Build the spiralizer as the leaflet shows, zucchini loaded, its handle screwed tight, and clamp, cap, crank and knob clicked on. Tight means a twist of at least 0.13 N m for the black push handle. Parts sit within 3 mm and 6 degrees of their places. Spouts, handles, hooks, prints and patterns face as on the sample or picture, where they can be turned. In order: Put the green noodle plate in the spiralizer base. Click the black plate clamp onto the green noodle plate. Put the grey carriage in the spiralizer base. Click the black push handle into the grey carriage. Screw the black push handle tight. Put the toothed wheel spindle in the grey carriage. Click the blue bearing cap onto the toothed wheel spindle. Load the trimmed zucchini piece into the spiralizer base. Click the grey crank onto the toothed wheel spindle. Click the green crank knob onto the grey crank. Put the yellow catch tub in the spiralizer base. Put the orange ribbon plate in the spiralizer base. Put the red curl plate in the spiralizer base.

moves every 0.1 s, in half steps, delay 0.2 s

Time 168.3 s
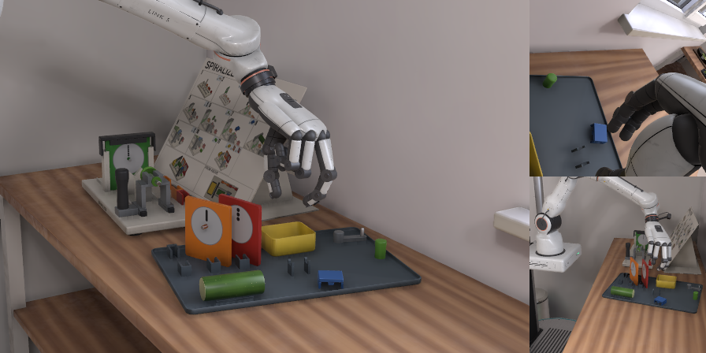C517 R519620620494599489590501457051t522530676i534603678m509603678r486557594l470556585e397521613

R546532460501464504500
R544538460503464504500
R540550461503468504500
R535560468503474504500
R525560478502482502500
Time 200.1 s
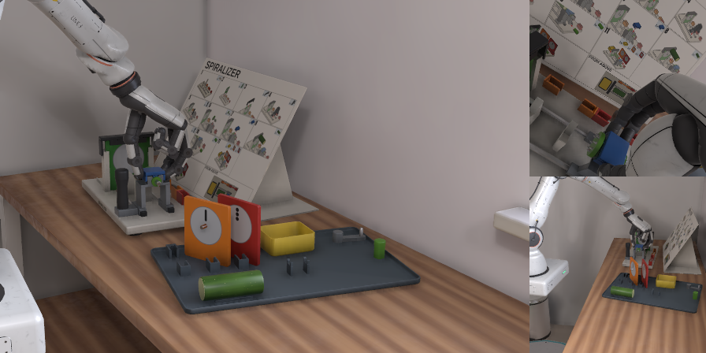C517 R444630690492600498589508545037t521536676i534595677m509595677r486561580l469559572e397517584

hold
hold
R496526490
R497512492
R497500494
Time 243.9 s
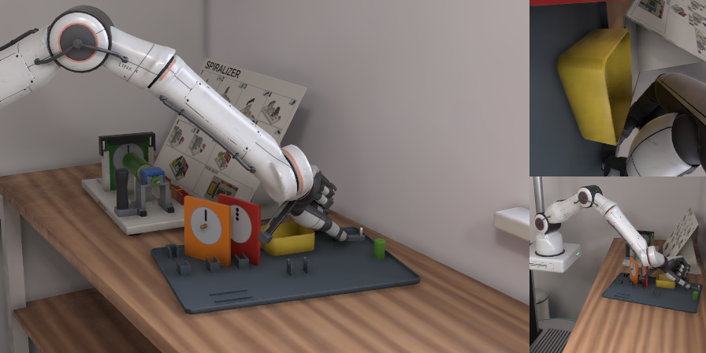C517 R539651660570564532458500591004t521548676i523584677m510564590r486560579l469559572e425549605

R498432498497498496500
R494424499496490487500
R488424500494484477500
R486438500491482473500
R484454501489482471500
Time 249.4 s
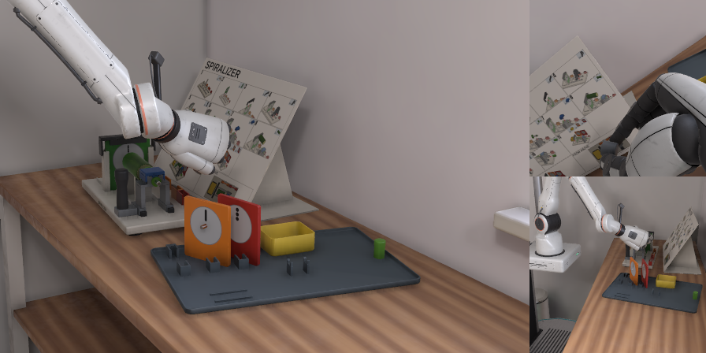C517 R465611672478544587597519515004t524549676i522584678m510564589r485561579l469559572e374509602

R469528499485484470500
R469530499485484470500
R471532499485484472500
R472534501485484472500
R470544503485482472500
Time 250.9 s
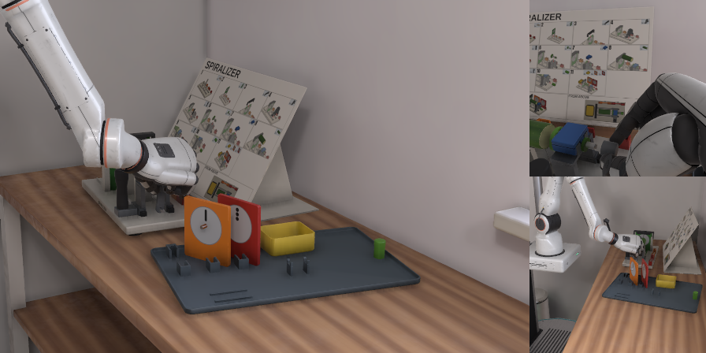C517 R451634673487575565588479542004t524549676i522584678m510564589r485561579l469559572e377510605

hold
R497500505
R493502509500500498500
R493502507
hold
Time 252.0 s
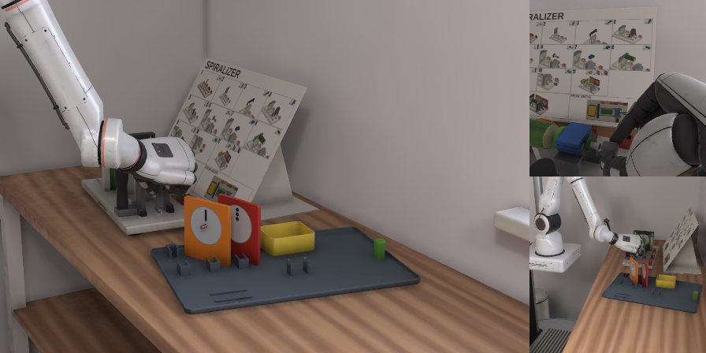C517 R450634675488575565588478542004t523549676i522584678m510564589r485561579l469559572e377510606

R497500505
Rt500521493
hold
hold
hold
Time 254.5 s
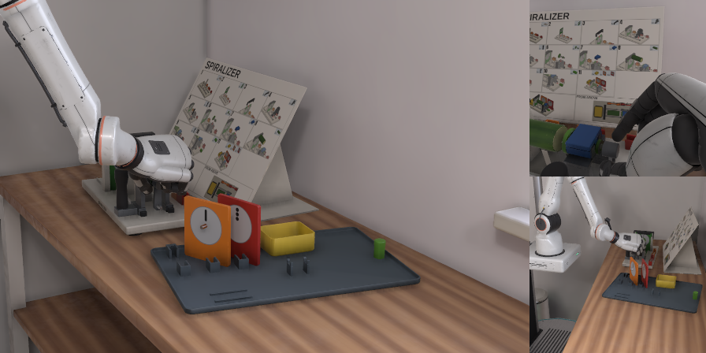C517 R448633678488575565588478542016t521540677i521594678m509561602r486558589l470555582e375509606

R500472490r500500503
R499484494m500501501r500500503
hold
hold
R500476498500502502500t500497500i500502500
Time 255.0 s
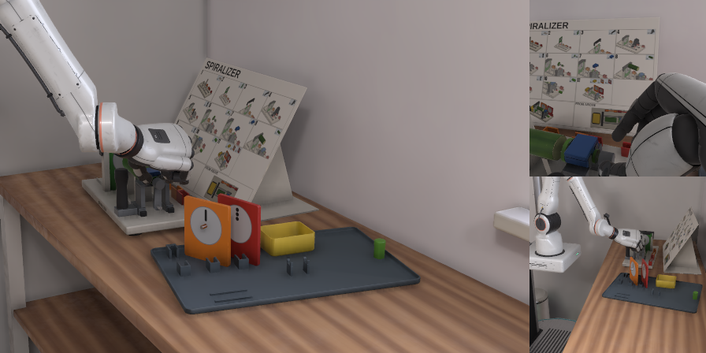C517 R448628676488575565588478542017t522540677i521594678m509562605r486558593l469555585e370508604

R500452498499506504500t500491500i500508500
R498438500493514507500t500486500i500513500
R497438505490522510500t500484500i500516500
R495446505488524512500t500483500i500517500
R495460505490524512500
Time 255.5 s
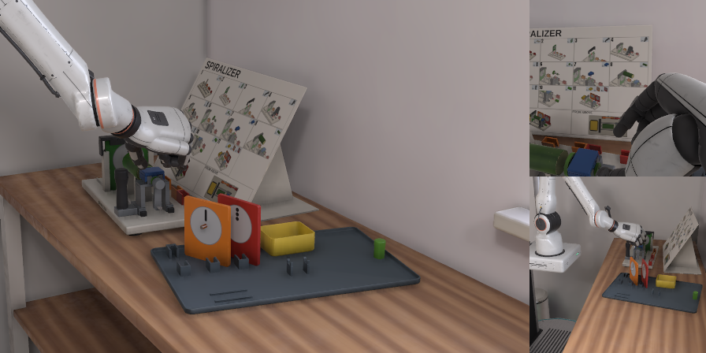C517 R448618677489576564592483536034t521528677i522605678m509562606r486558594l469555585e359506602

R499470504491522510500t500494500
R499478504491520510500
R498484502493516509500
R498486502495514507500
R498490502495512505500
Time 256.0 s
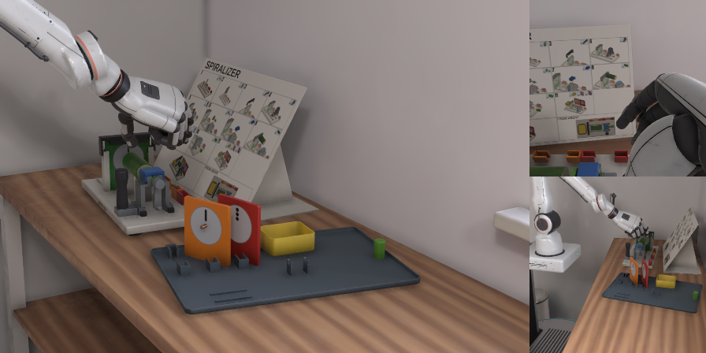C517 R448609678494581558599496515055t521514677i522619678m509562606r486558594l469555585e340506596

R498490502495510505500
R498492502497510505500
R498494502497510505500
R498494502497508507500
R500494502497508505500
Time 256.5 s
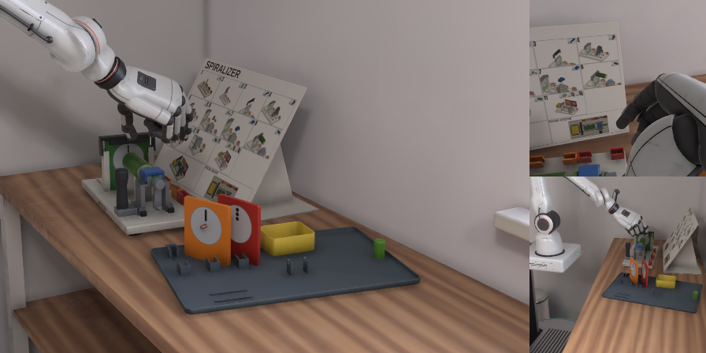C517 R448607678496583556600501504055t521514677i522619678m509562606r486558594l469555585e338506594

R498496502495508505500
R498494502495510505500
R498492502495512507500
R496492503495514507500
R498494502493516507500
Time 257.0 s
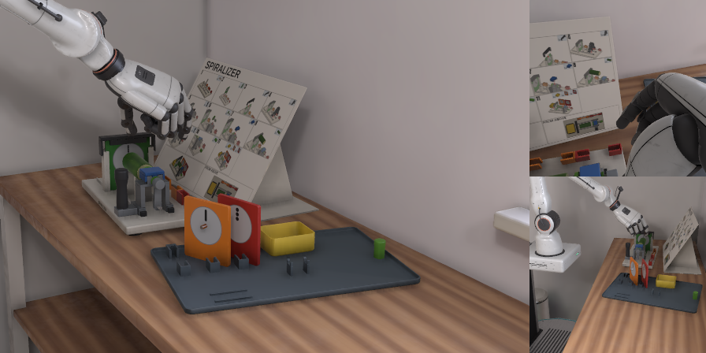C517 R447605679497585553600507495055t521514677i522619678m509562606r486558594l469555585e338506593

R499492504491520510500
R497492507488526514500
R497492507486530515500
R499496506486530515500
R497498509486530515500
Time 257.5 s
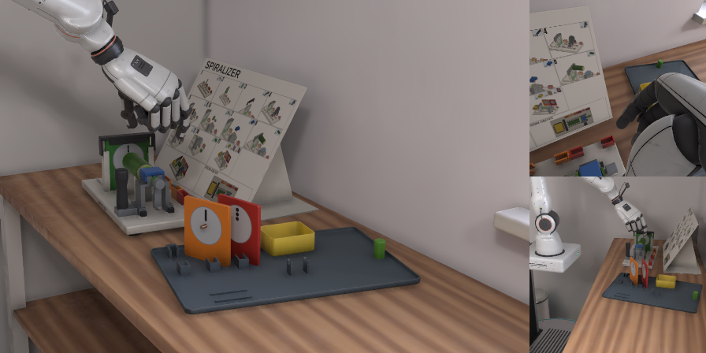C517 R447603680499588547596515475055t521514677i522619678m509562606r486558594l469555585e340506593

R495502509487530516500
R495504509487530516500
R497506509487530516500
R497510509487530516500
R497516509489530516500
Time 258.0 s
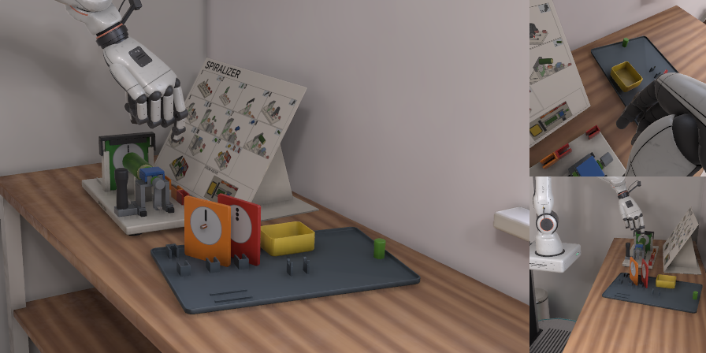C517 R447603682499593537581522446055t521514677i522619678m509562606r486558594l469555585e349505600

R497518509489530516500
R497524509487530518500
R497532509487528516500
R497548509488526514500
R497556507492522514500
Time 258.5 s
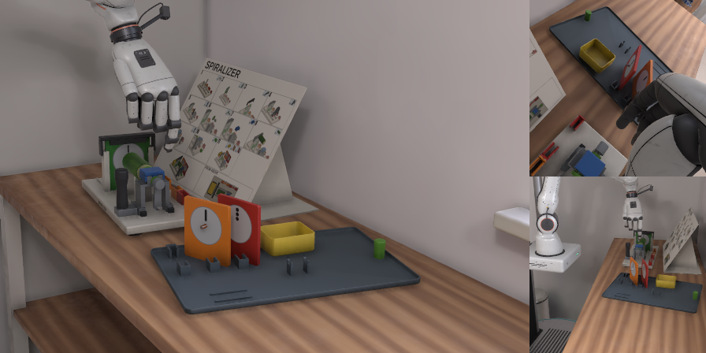C517 R446610684493596526555525420055t521514677i522619678m509562606r486558594l469555585e364508617

R498554502495516509500
R500538498
R499518496
R497504496500500500500
hold
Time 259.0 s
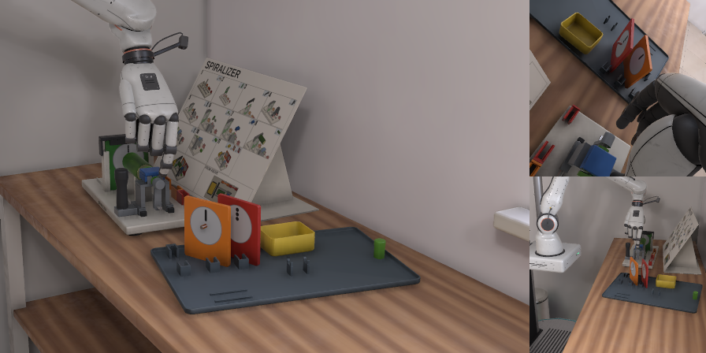C517 R446622685490597522543525413055t521514677i522619678m509562606r486558594l469555585e371512625

hold
R498514500
R496532503
R496538501
R498530498
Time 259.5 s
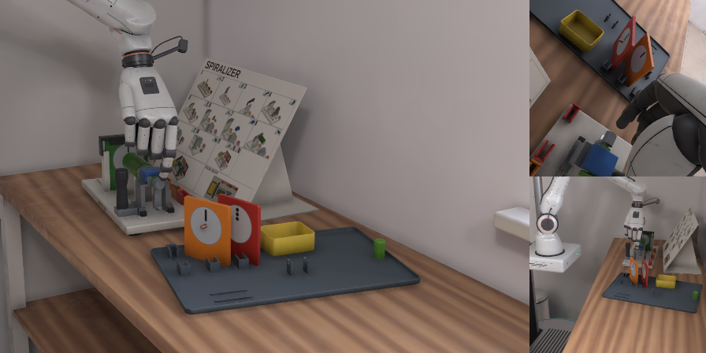C517 R445625686490597522543524413055t521514677i522619678m509562606r486558594l469555585e372513627

R499516496
R501506494t500505500i499498500
R501506494t501507500i500495500
R500506498t500502500
Ri500495500
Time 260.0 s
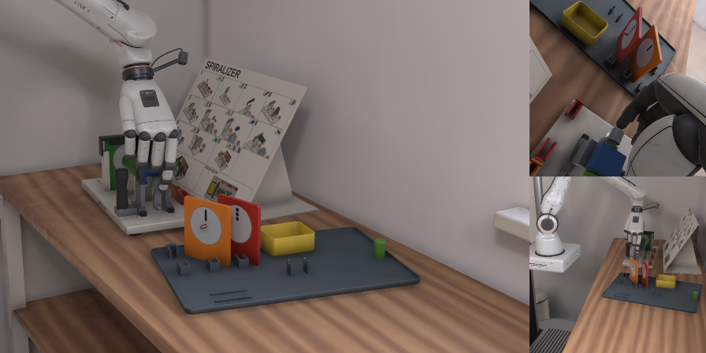C517 R445630686490597523543525413053t521515677i521616678m509562606r486558594l469555585e373513628

Rt501500500i500495500
Ri500495500
Ri500495500
Rt500511500i500492499m500500499r500500499l501500499
Rt501525498i502480497m500500495r500500496l501501496
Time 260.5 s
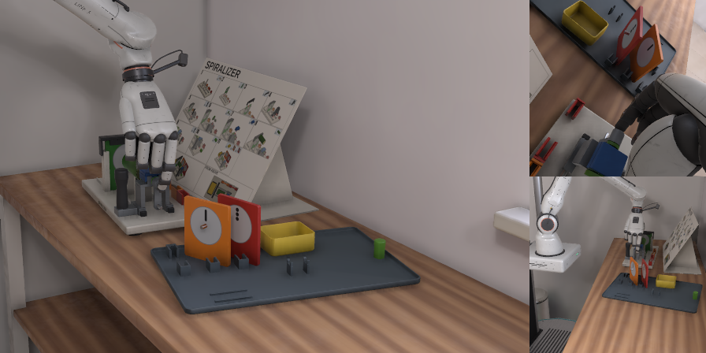C517 R445630686490597523543525413052t521513676i521610678m509562606r486558594l469555585e373513628

Rt502539494i504467492r500500496
Rt503542492i505463490m500500495r500500496l501501496
Rt503544491i505460489m500500496r500500496l501501496
Rm500500496r500500496
Rm500500496r500501496l500501497
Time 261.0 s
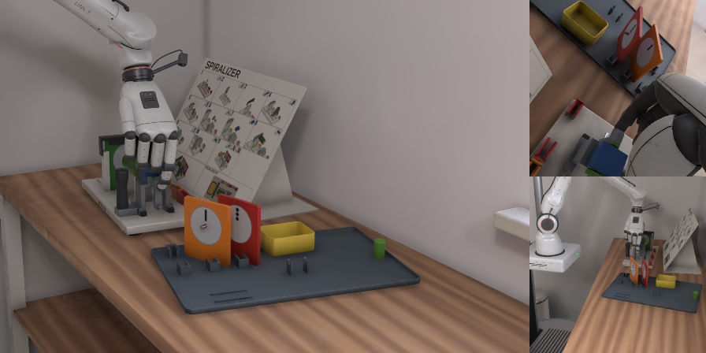C517 R445630686490597523543525413047t521517676i522608678m509562599r486558588l470557579e373513628

Rm500500496r500501496l500501497
Rm500500496r500501496l500501497
Rm500500496r499501496l500501497
Rm500501496r499501497l500501497
Rr499502498l500501498
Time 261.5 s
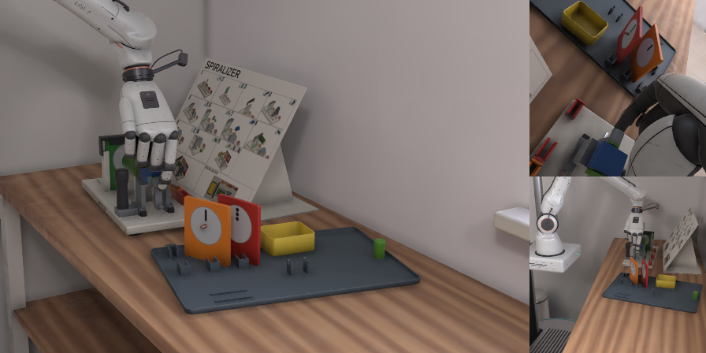C517 R445630686490597523543525413047t521517677i522608678m509562592r486559582l470559574e373513628

Rt502531496i502471494m500501499r500501499
Rt501509499i501491499m500500501r500500501l500500501
Rt500499500i500501500m500499502r500499501
Rt500499500i501501500
Rt500499500i500502500
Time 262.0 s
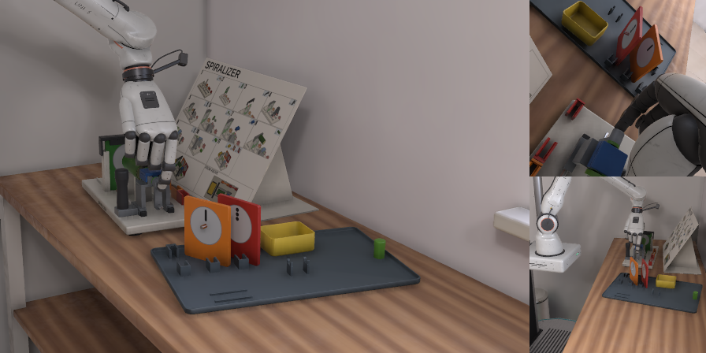C517 R445630686490597523543525413050t521515676i522610678m509563591r486559581l469559573e373513628

Rt500499500i500502500
Rt500498500i500505500m500500503r500499503l501499502
Rt501500500m500499508l502496504
Rt501502500i500503500m500500509r500499508l501498504
Rt500504500i499501500m500500508r500499506l500499503
R499496496i499500500m500500506r500500503l500499502
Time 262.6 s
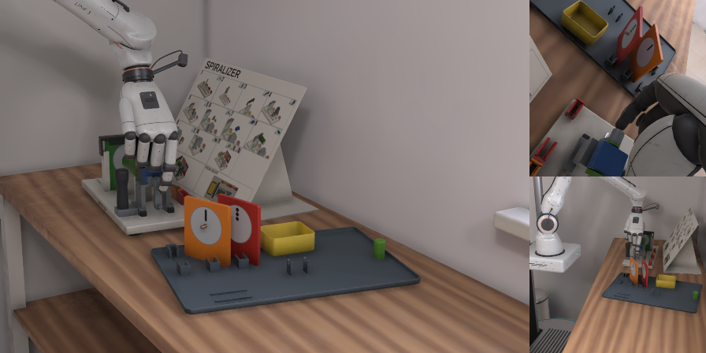C517 R445631686490597522543525413054t521513676i522616678m509562599r486557585l470556577e373513628

R499492496t500503500r500500503l500500502
R500488498t500503500r500500503l501500502
R500476498t500503500m500500501r500500503l501500502
R499464496t500502500r500500503l501500502
R501462496t500500501l500500502
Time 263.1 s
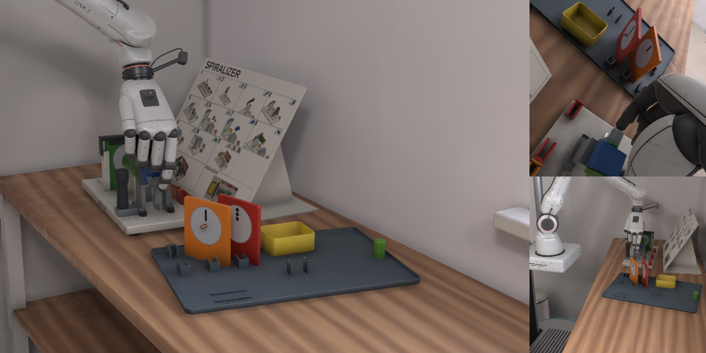C517 R445628685490597522543524413050t521517677i521616678m509561605r486557592l470556581e372513627

R501470496t500499500l500500503
R500484498
R500494498
hold
hold
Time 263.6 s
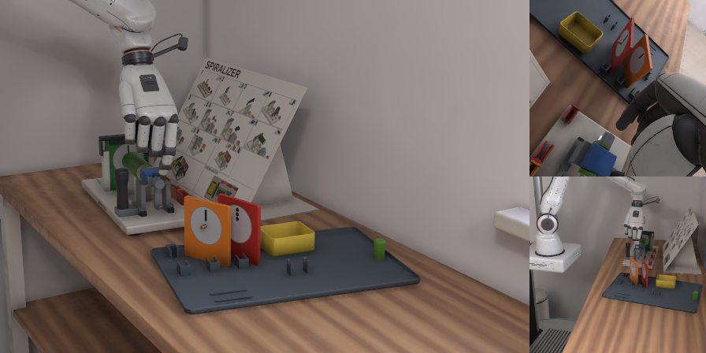C517 R446622685490597522543524413051t521517677i521616678m509561605r486557594l469556584e371512625

R519486491501502496500t500503500i500497500
R539474481501504492500t500507500i500494500m500500499r500500499l501500500
R564476471500506486500t500502500i500498500m500501500r499500500
R583488464501508482500t500504500i500495500r500500501
R589498461501510480500t500504500i500496500m500500501r500500501
R593500460500510478500i500495500
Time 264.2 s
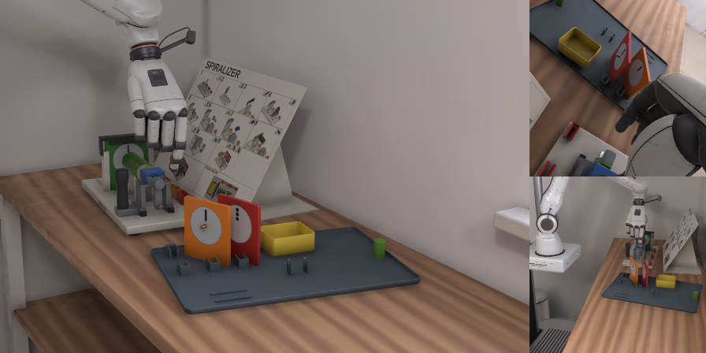C517 R454618681497597523542522412044t521521677i521611678m509562605r486557593l470556584e372512624

R595504460500510478500t500504500i500496500
R595508460502510477500t500504500i500495500m500500499r500500499
R593510462502510475500t501517497i502483497m500500496r500501496l500500498
R591510462500510476500t500504500i500496500m499500500r500500499l500500501
R593514460500510478500t499502501i499499501m500500502r500500501
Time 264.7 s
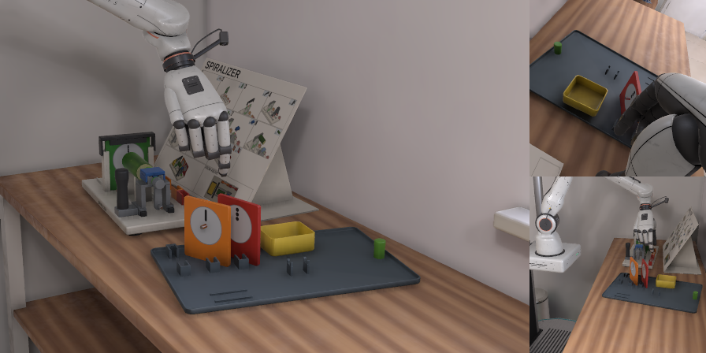C517 R484619670519596523537515408033t521528677i522603678m509562605r486557594l470556584e381515625

R593516460500510478500t500503500i500496500m500500501r500500501l501500500
R591516462500510476500t501519496i502480495m500500496r500501496l500500496
R589516464500510476500t500503500i499497500m500500501r500500501l500499500
R591518462500512476500i499504501m500500502r500500502l500500501
R591520462502510477500t500503500i500497500m500501500r499500500l501500500
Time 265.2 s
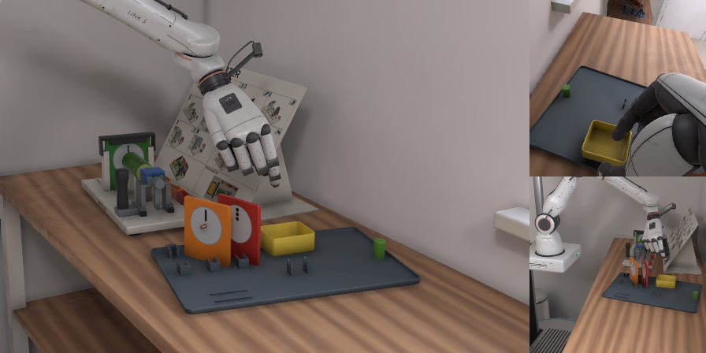C517 R510623659539590520531508405008t522545674i523586675m509561602r486558591l470556582e393522627

R591524462502510477500t500499500i500500501m500501501r500500501l500500501
R591526460500510476500t501508499i501493499m500500498r500500498l500500499
R591528462500510476500t500496501i499505501m500500502r500500501l500500501
R589530464500510478500r500500501
R583534466500510478500
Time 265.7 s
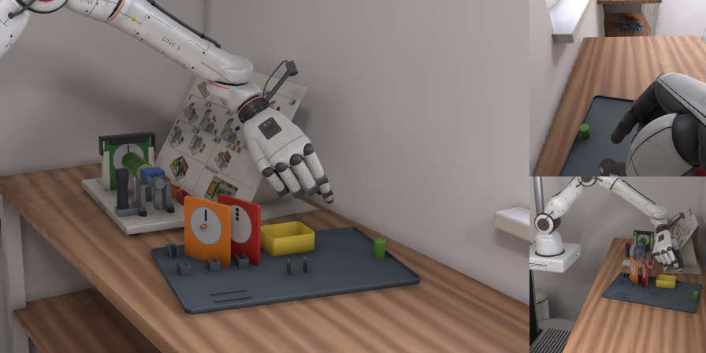C517 R537628648558580516523503403009t522545675i523587677m509562604r486557592l469555583e407534629

R574538469501508480500
R553538477502506486500
R530534487500504490500
R513518494
R504506497
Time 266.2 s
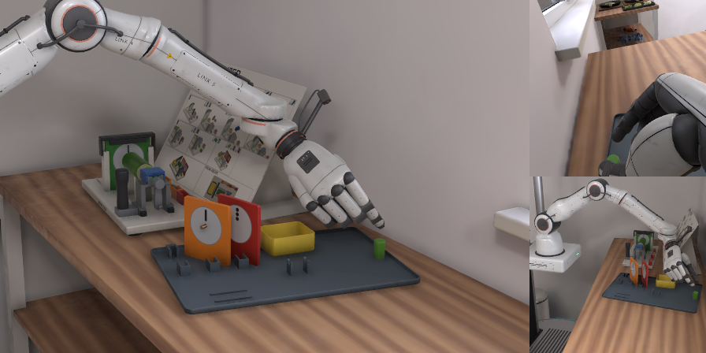C517 R557638640570570512517500401016t522540676i522593678m509562606r486557594l469555584e419549629

hold
hold
hold
R498520498
R498540498500500498500
R498548498
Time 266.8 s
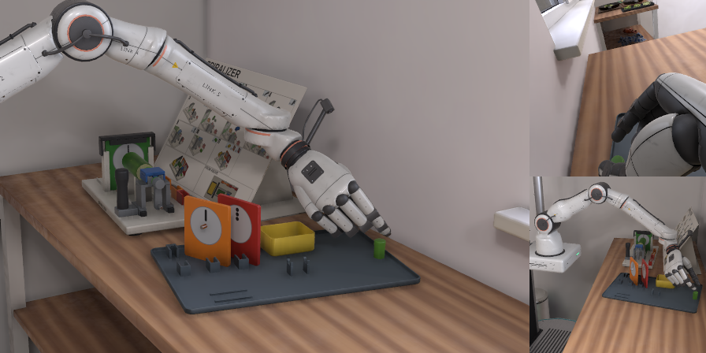C517 R558640639571569511516500401016t522540676i522593678m509562606r486557594l469555584e420551630

R498540500t500502500i500498500
R498524500t500504499i500497499m500500499
R498512498t500502500i500499500
Rt500503499i500497499r500500499
R498500498t500509498i501491498m500500496r500500496l501501497
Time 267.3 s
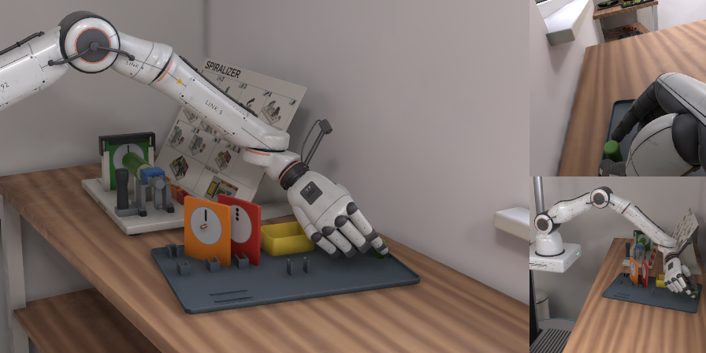C517 R558650639572569511516499401013t522542676i522590677m509562605r486557594l469555584e423556631

Rt499499501i499500501m500500501r500500501l501500500
Rt500497501i499504501m500500502r500500502
Rt500502499i500497499m499500500r500500499l501500500
Rt501514497i502486496m500499495r500500496l500500496
Rt500500501i500501501m500500501r500500501l500500501
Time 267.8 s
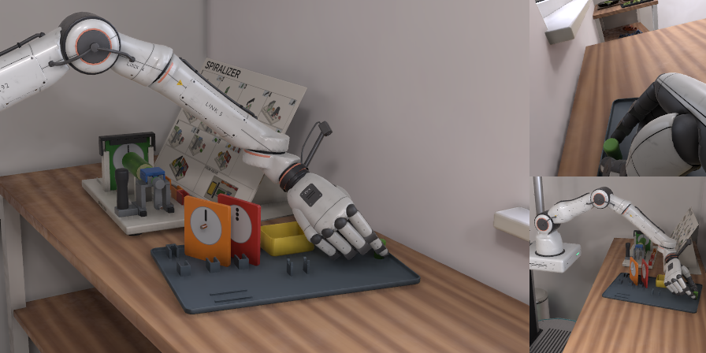C517 R558650639572569511516499401011t521543676i522590678m509562605r486557594l470555584e423556631

Rt500499501i500502501m500500502r500500502l500500502
Rt501506498i501495498m500500499r500501499l500501499
Rt501514496i502486496m500500495r500500496l501501496
Rr500500496
Rt501514496i502487496m500500495r500500496l501501497
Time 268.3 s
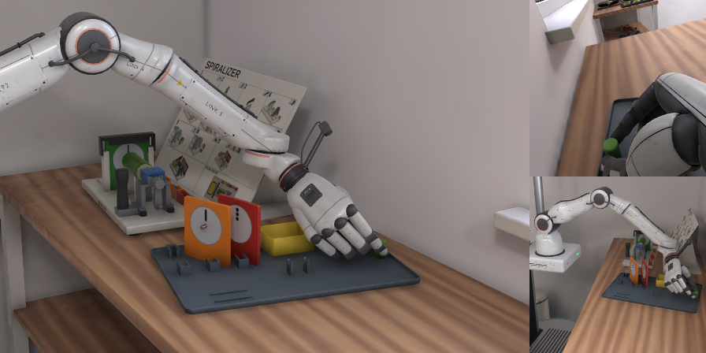C517 R558650639572569511516499401005t522548675i523586677m509562603r486558591l470556582e423556631

Ri502486496m500500496r500500496l501501497
Rt501514496m500500496r500501496l500501497
Rm500500496r500501496l500501497
Rt501515496m500500496r499501496l500501497
Rm500500496r499501496l500501497
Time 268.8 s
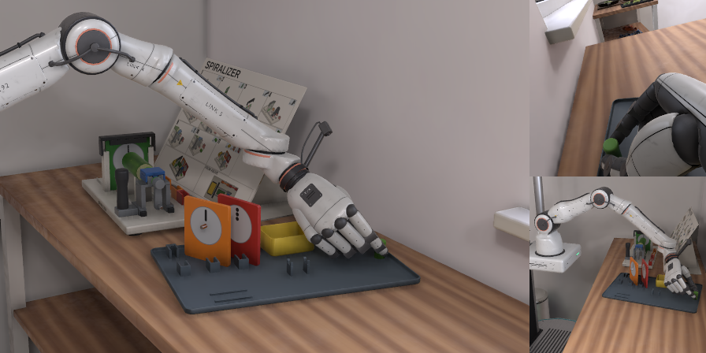C517 R558650639572569511516499401004t522548676i523585677m509562596r486558585l470558577e423556631

Rm500501496l500501497
Rr500502498
hold
hold
R498474498
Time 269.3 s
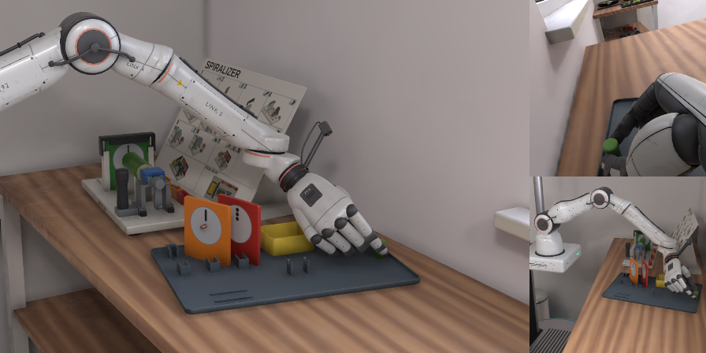C517 R558650639572569511516499401005t522548676i523585677m510563590r486560580l469559572e423556631

R498450498m500501499r499501499
R498432500
R496430501500502502500
R488414502503504506500
R476404502508506511500
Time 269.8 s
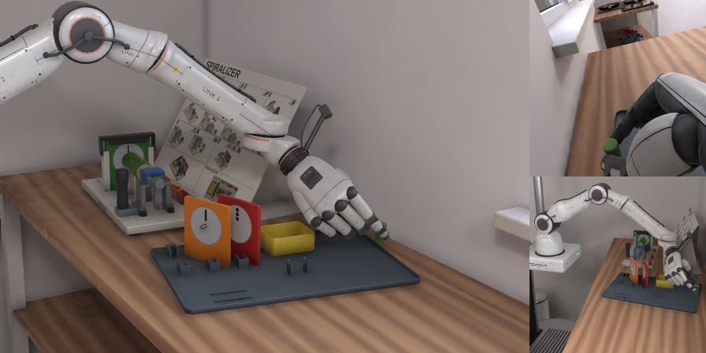C517 R558638639572569511515499401005t522548676i523585677m510564589r485561579l469559572e419549630

R458404505513508518500
R443416510516512524500
R435434511517516528500
R431452512519516529500
R431466514519516529500
